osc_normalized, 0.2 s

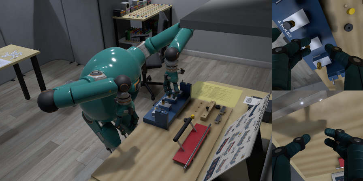R 349 -345 144, -1 0 -100, 30 95 -1, 28, tips 0 -23 145, 12 22 146, -12 21 146. L 397 11 140, 0 0 -100, 87 -49 0, 28, tips 0 23 145, 12 -22 147, -12 -22 146. Base. Camera 886 -1003 852, -50 70 -52, 84 54 -7

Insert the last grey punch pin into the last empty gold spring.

[0.000, 0.000, 0.000, 0.000, 0.000, 0.000, 0.55, 0.000, 0.000, 0.000, 0.000, 0.000, 0.000, 0.000, 0.000, 0.000, 0.266, 0.110, -0.063, -0.002, 0.003, 0.072, 0.55, 0.000, 0.000, 0.000, 0.000, 0.000, 0.000, 0.000, 0.000, 0.000, 0.000, 0.000, 0.000]
